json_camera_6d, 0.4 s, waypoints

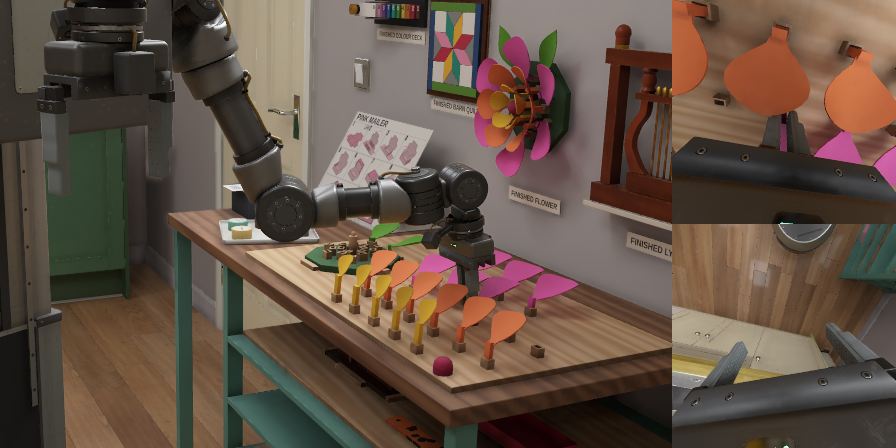R -210 -48 921, -2 97 23, 59 -17 79, 110. L 238 134 1761, 10 96 28, -44 -21 88, 9. Base. Camera 1432, 2 -97 -23
{"right": {"position": [-0.210, -0.048, 0.921], "rotation": [-0.810, -0.155, 0.566, 0.586, -0.174, 0.791], "gripper": 0.110}, "left": {"position": [0.238, 0.134, 1.761], "rotation": [-0.894, 0.204, -0.398, -0.437, -0.208, 0.875], "gripper": 0.009}, "base": [0.000, 0.000, 0.000]}

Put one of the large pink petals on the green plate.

{"right": {"position": [-0.210, -0.048, 0.921], "rotation": [-0.810, -0.155, 0.566, 0.586, -0.174, 0.791], "gripper": 0.110}, "left": {"position": [0.238, 0.098, 1.764], "rotation": [-0.936, 0.247, -0.251, -0.306, -0.219, 0.926], "gripper": 0.009}, "base": [0.000, 0.000, 0.000]}
